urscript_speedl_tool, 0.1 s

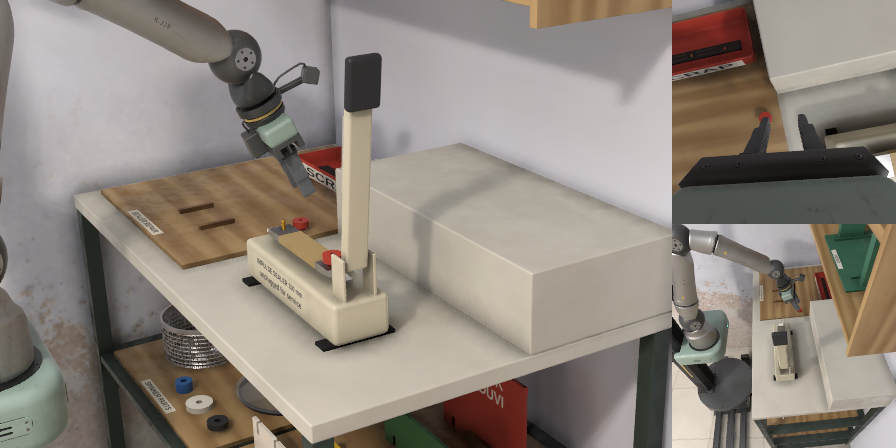R -76 545 1613, 37 92 15, 36 0 -93, 40. Base. Camera 645, -1 36 93, 100 4 0

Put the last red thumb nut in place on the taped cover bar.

speedl(in_tool([-0.020, -0.107, 0.111, 0.18, 0.00, -0.45]), a=5)
rq_move(163)
set_base([0.000, 0.000, 0.00])
